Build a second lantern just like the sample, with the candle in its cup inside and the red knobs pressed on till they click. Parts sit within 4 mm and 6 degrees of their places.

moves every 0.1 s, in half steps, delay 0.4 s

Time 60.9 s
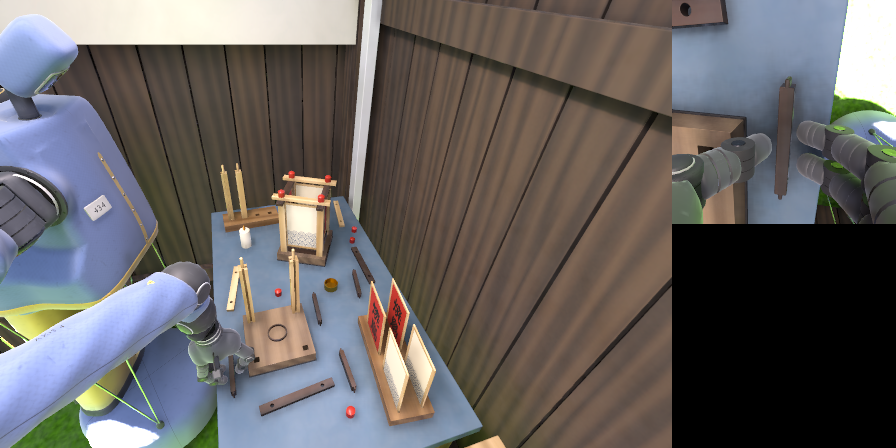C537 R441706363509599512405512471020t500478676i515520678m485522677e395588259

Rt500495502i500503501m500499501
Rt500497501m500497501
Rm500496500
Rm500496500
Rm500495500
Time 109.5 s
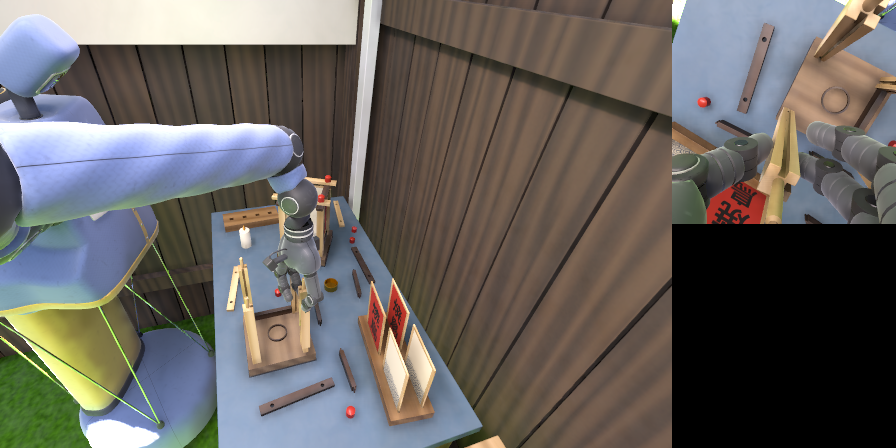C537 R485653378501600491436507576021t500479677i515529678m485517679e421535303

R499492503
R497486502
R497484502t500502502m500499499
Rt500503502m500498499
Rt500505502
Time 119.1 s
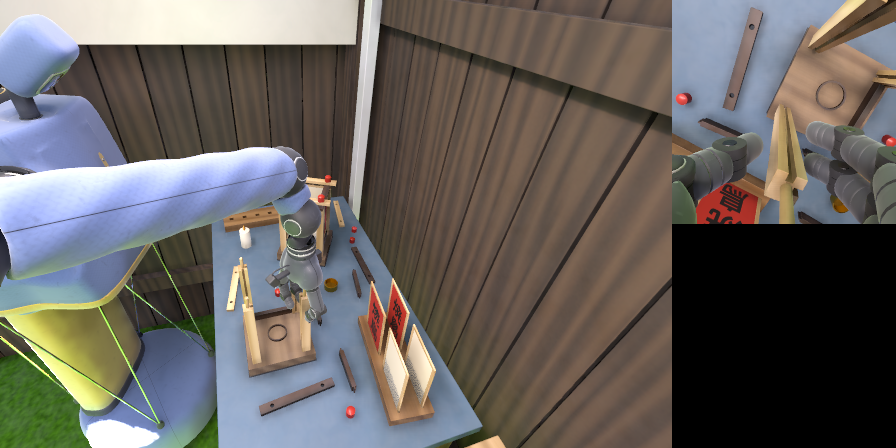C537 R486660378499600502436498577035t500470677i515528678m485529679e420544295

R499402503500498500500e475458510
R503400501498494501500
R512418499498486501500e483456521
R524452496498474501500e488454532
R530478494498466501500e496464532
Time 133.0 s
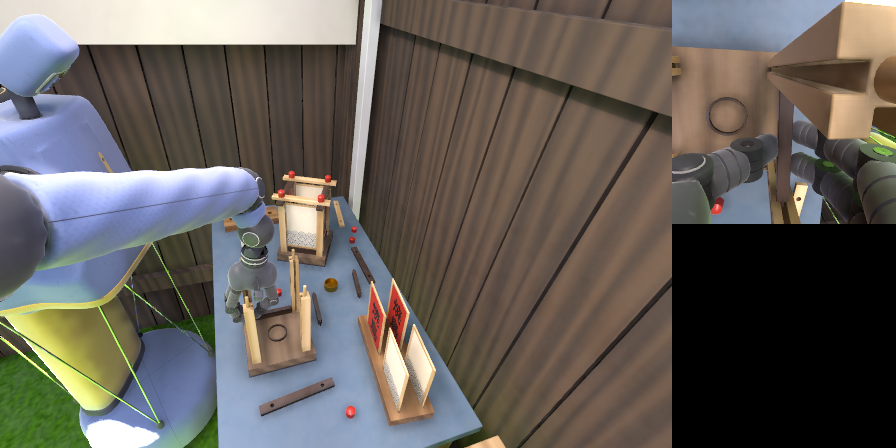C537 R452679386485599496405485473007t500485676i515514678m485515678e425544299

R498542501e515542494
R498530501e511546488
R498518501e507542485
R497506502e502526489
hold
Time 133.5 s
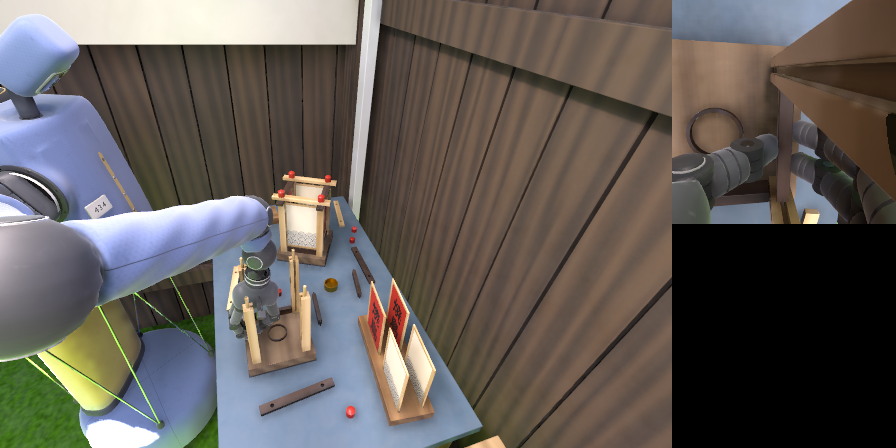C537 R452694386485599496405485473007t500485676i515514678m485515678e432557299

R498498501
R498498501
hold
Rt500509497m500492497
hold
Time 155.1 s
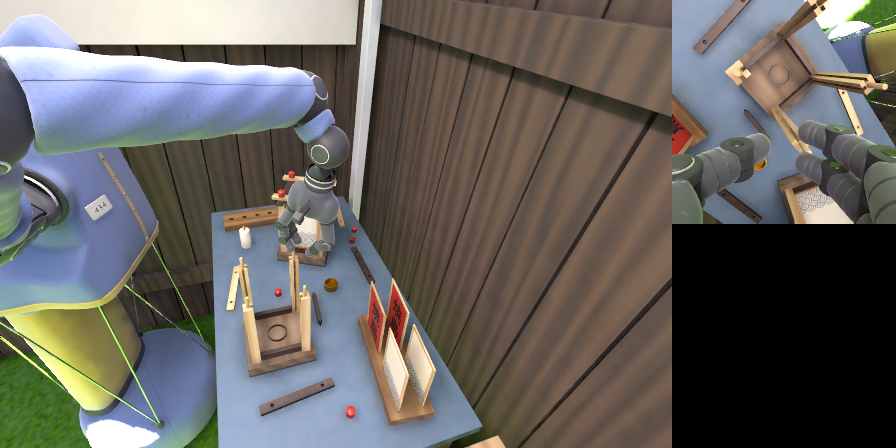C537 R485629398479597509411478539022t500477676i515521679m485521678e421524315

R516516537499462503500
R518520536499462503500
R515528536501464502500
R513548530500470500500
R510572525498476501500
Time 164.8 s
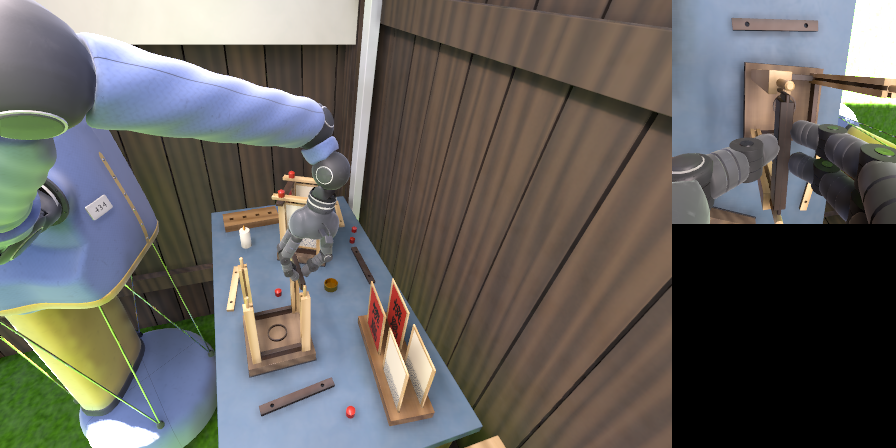C537 R484644393475597492408474471007t500484676i515515677m485514678e427521329

R497506502
R497506502
R497504502
R497502502
hold
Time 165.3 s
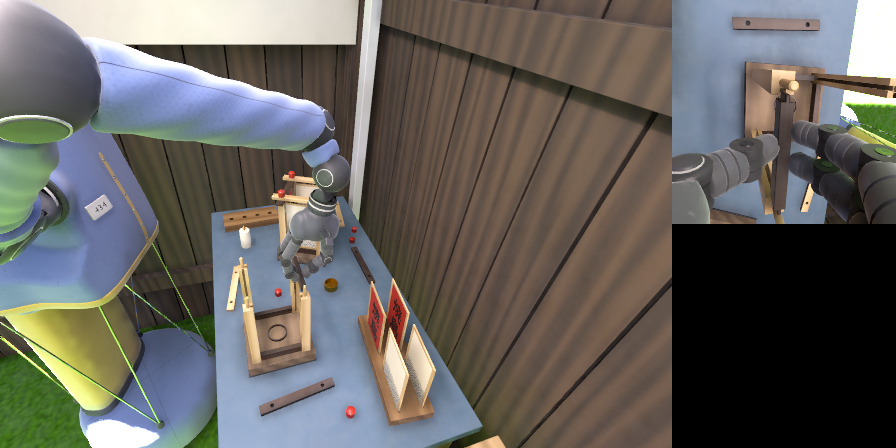C537 R484646393475597492408474471007t500484676i515515677m485514678e428521329

R499498503
hold
hold
R497500502
R497514502501500497500
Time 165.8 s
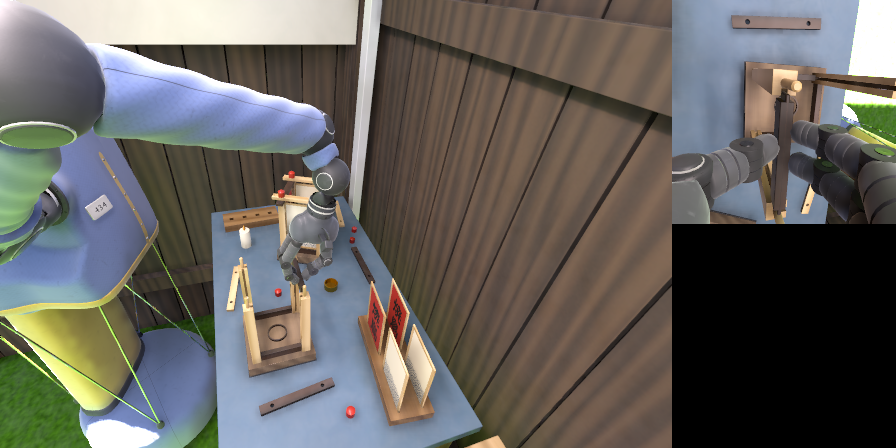C537 R484647393475597492408474471007t500484676i515515677m485514678e429522329

R498532501501500494500
R497550499503500493500
R496560501503500491500
R496564501503500491500e521560456
R496564501503500491500e522568455
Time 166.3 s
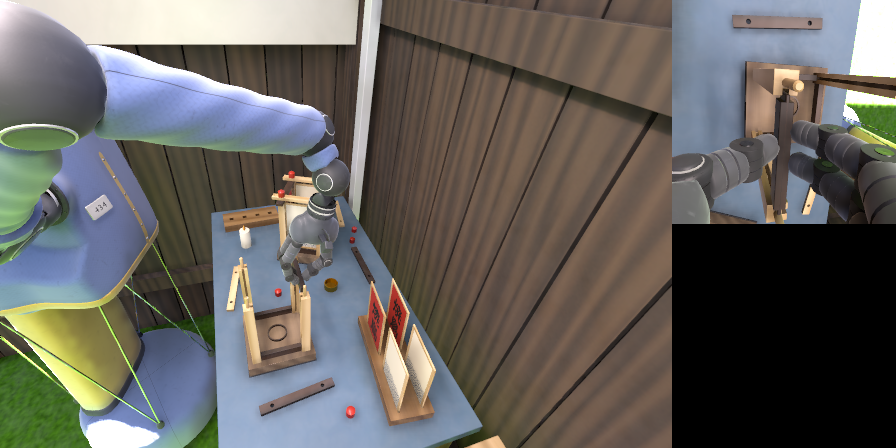C537 R484649393476597492408475471007t500484676i515515677m485514678e429523328

R496566501503500493500e521556471
R497564502501500494500
R498564504e526554485
R497566502e529574475
R497566499502500499500e527572479
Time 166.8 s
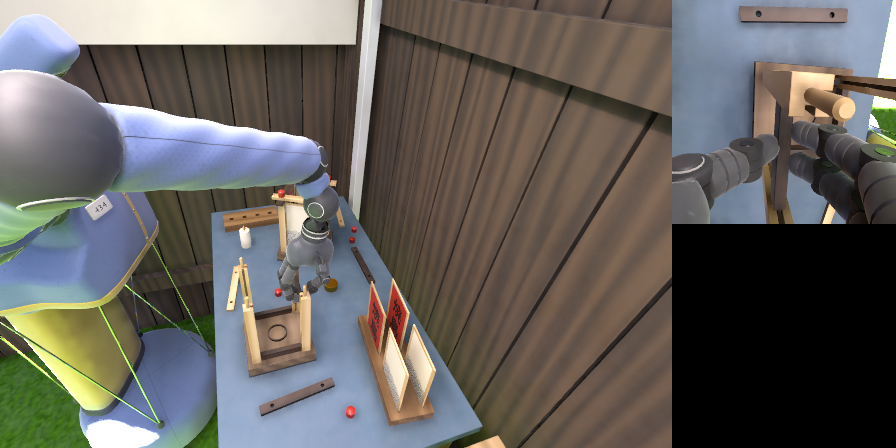C537 R484666393483598494406482470007t500484676i515515677m485514678e434536320

R499564498e523554491
R498556501
R498548504
R497536502
R498522501
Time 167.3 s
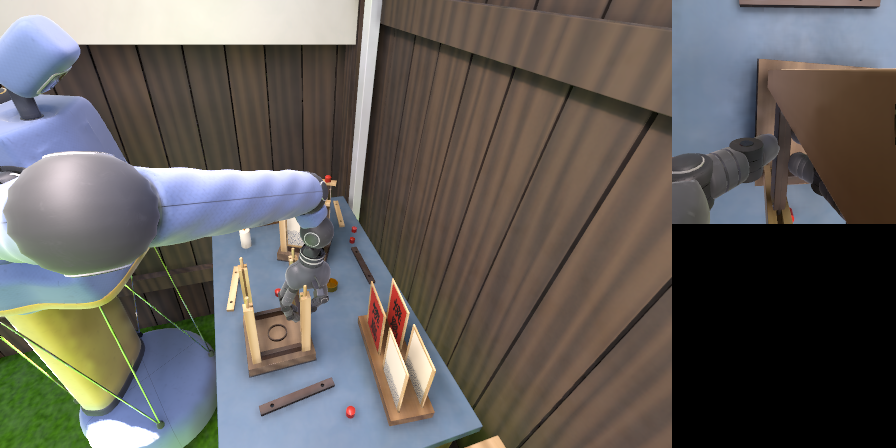C537 R483684393485599495406484470007t500484676i515515677m485514678e441551316

R498510501m500493498
hold
hold
Rt500507497i500495498m500495498
Rt500502499i500498499m500498499
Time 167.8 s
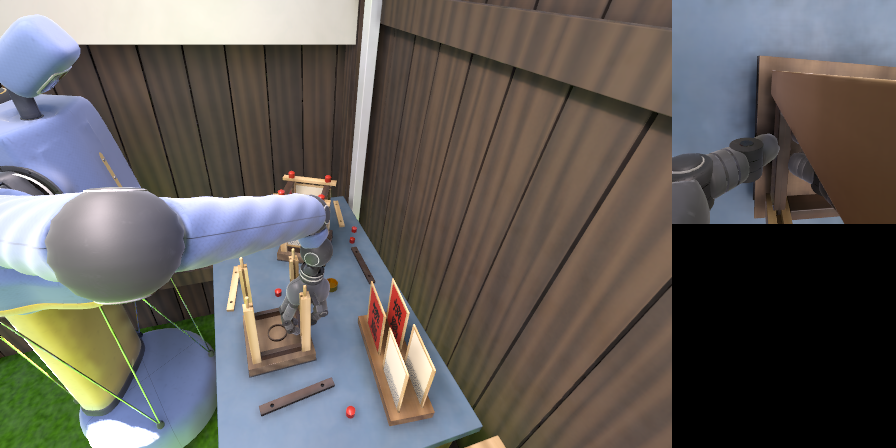C537 R483697393485599495406484470007t500484676i515515677m485514678e445559316

Rt500499500i500501500m500501500
Rt500498500i500502500m500502500
Rt500497500i500504500m500504500
Rt500496500i500505500m500504500
Rt500496500m500505500
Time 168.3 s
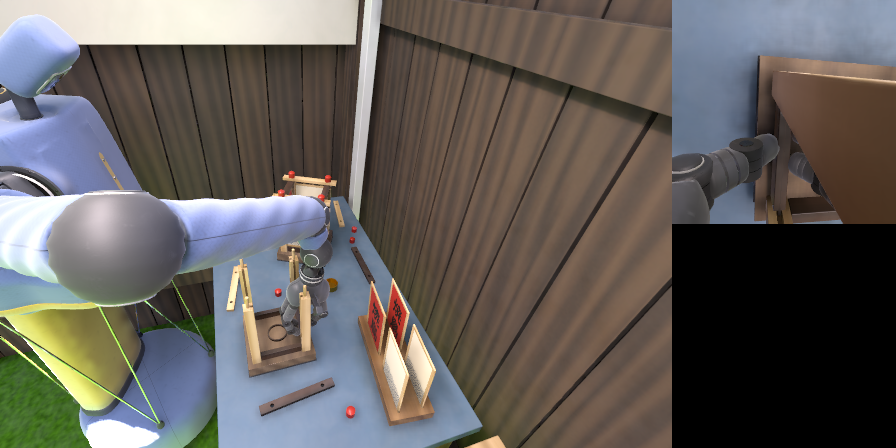C537 R484697393485599495406485470008t500484676i515515677m485515678e445559316

Rt500497500
Rt500498500
hold
hold
R498476501t500495500i500505500m500505500
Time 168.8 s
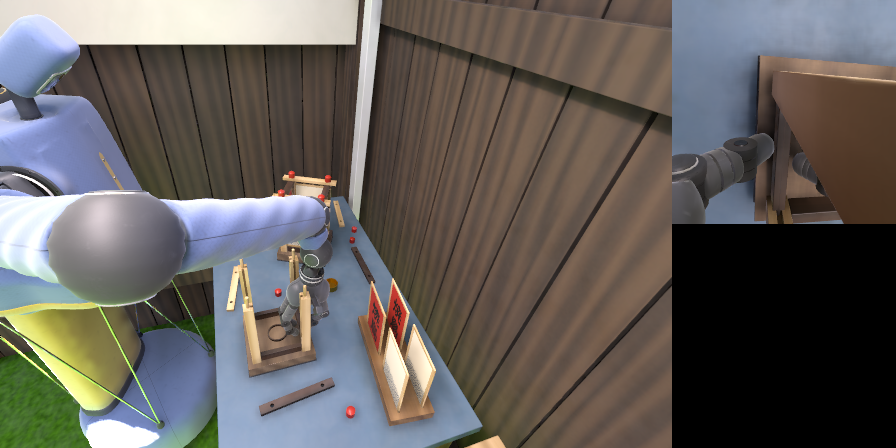C537 R484697393485599495406485470018t500479676i515520677m485519678e445559316

R498450501t500487500i500513500m500513500
R497422502t500482500i500518500m500518500e478458496
R496404505m500514500e473446499
R498392504t500493500e468442500
R499390503e467444501
R501388504e469446504
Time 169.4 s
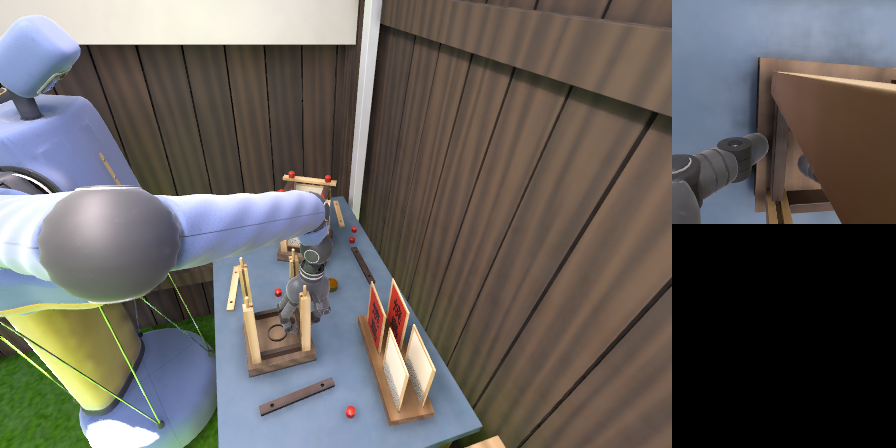C537 R484692392486599495406485470031t500472677i515525678m485526678e443557315

R500388507e470446509
R503390515e475448517
R507392527500498500500e477444530
R515400543501498497500e474424554
R521410558499496496500e482430569
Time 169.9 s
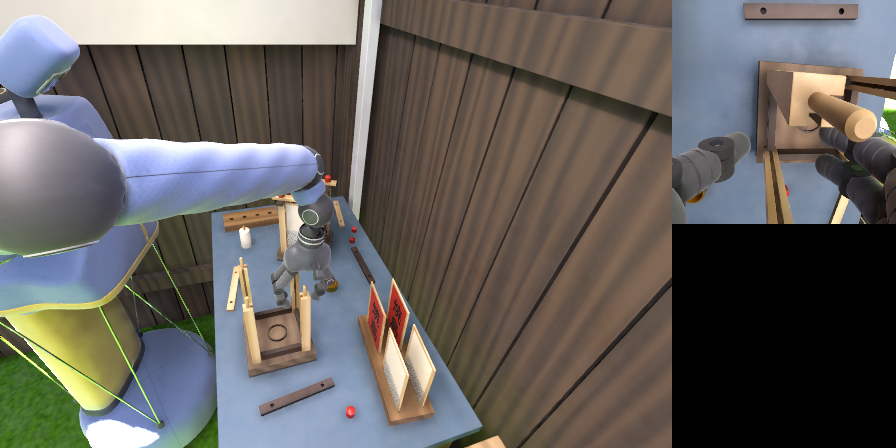C537 R484664393486599496406485470058t500459677i515539678m485540678e433540314

R528434575501496494500e505458570
R536466590503496493500
R538504593502494492500
R536534590502494492500
R531558583504496492500
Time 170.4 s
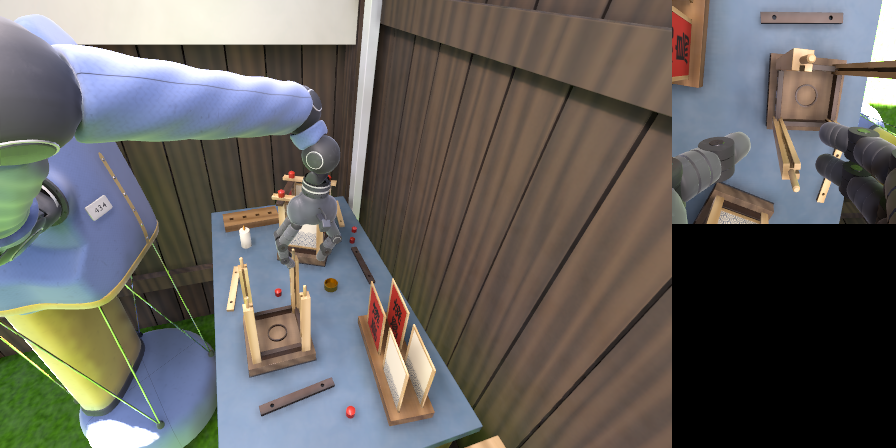C537 R487637401488599496406487468058t500459677i515540678m485540678e426522325

R526574572504496492500
R522586560
R519594552503498493500
R515600543503498493500
R512602535
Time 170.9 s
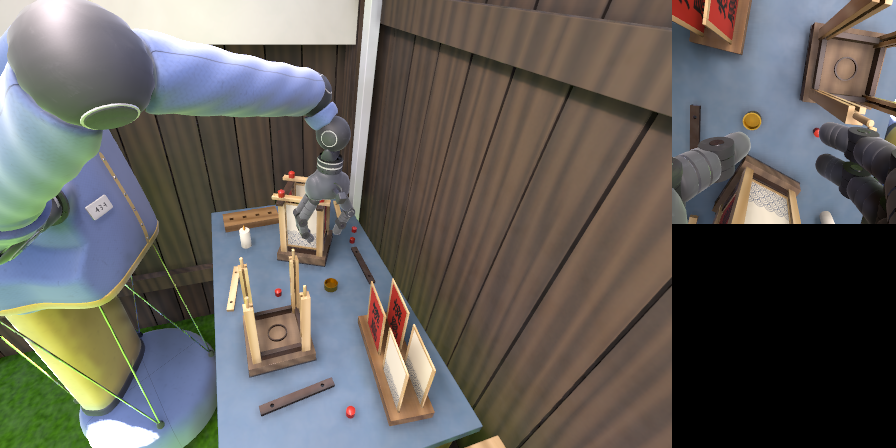C537 R497640425494600497407493464058t500459677i515540678m485540678e436524343

R509604528502498496500
R506606523
R503608515
R502604510502500496500e534568510
R500588507e526556509
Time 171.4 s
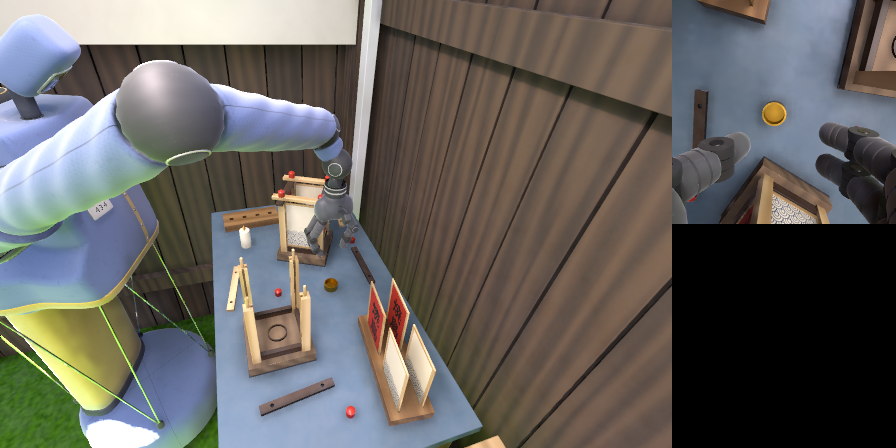C537 R503666438498600498408497462058t500459677i515540678m485540678e450540353

R497564502
R496534501
hold
hold
R498498501
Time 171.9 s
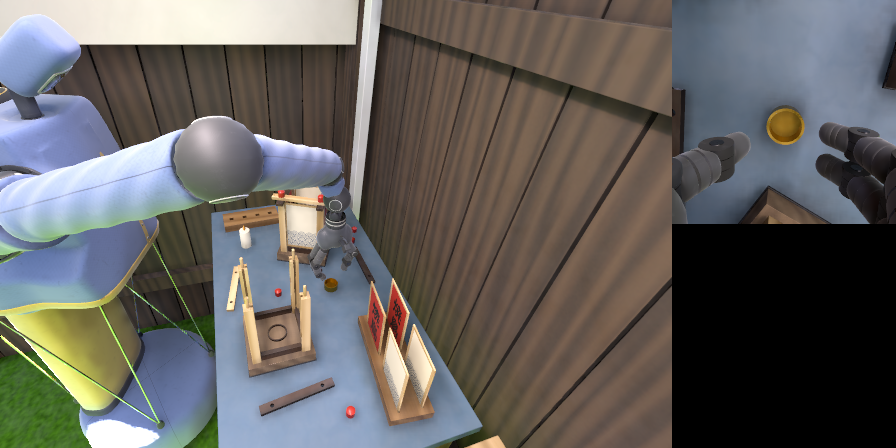C537 R505693443499600499408499461058t500459677i515540678m485540678e460556357

hold
hold
hold
R498498501
hold
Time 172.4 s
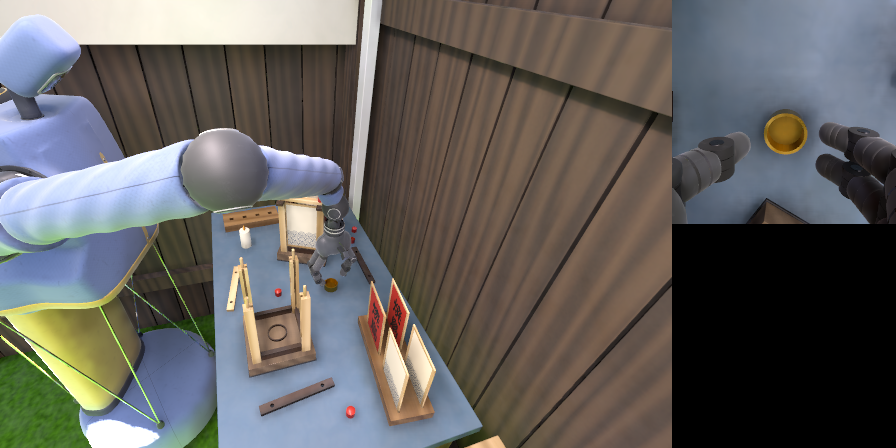C537 R505698442500600500408500461058t500459677i515540678m485540678e461559357

hold
R497518502
R497538502
R498540501
R500528500
R498514501500500500500
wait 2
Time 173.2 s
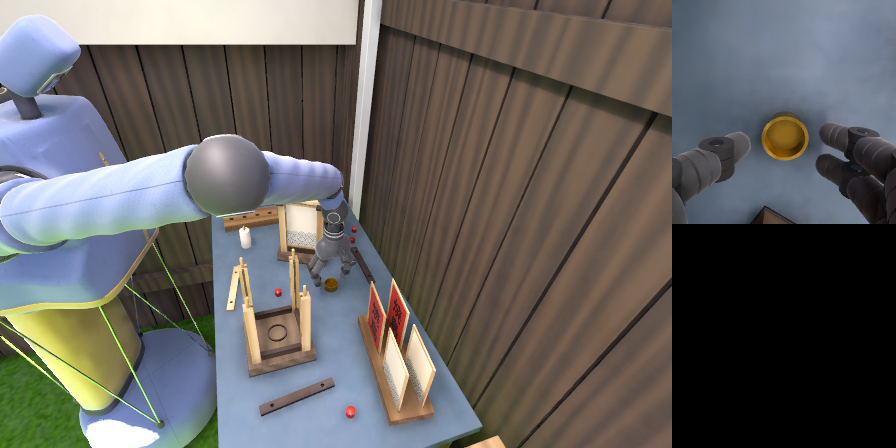C537 R504702442500600500408500461058t500459677i515540678m485540678e462563357

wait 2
R498498501t500508500i500492500m500492500
Rt500512500i500489500m500488500
Rt500512500i500489500m500488500
Rt500512500i500489500m500488500
Rt500501500i500501500m500499500
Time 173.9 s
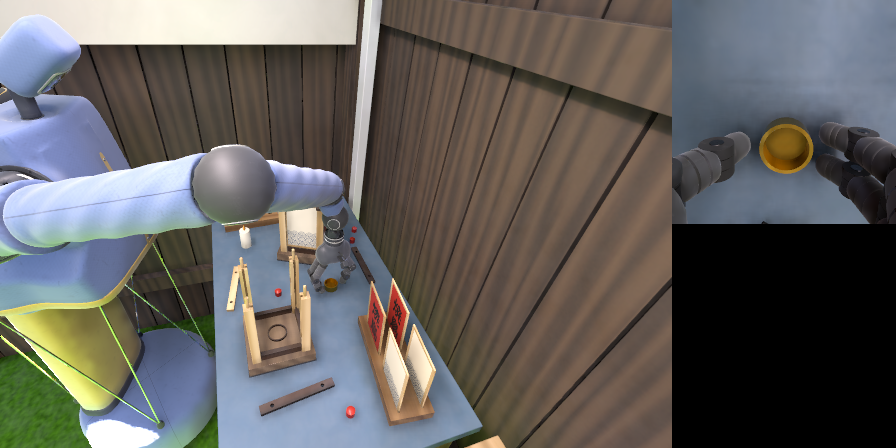C537 R505707442500600500408500461058t500459677i515540678m485540678e463565358

Rt500504498i500498499m500497499
Rt500508497i500495498m500495498
Rt500511496i500493498m500492497
Rt500510497
Rt500510497i500492498m500492498
hold
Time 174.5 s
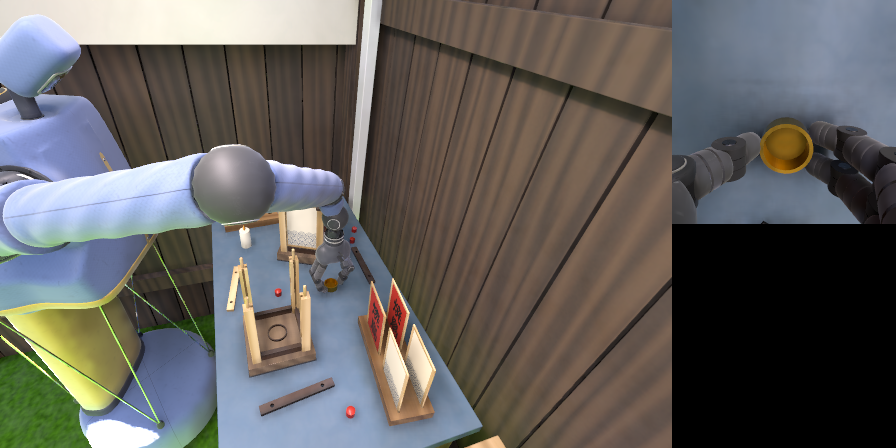C537 R505707442500600500408500461039t500469677i515531678m485530679e463565358

hold
hold
R498472501
R498444501e488466496
R496416501e479448495
R493400500e476444490
